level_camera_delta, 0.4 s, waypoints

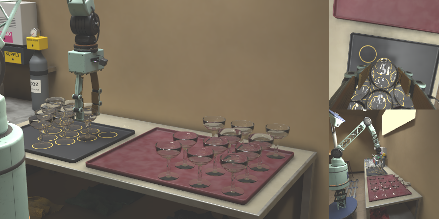R -291 566 1981, 0 100 0, -50 0 -86, 83. Base. Camera 1459, 0 27 96, 100 -1 0

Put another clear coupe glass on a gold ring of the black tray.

R500503500500500500515 B500500500
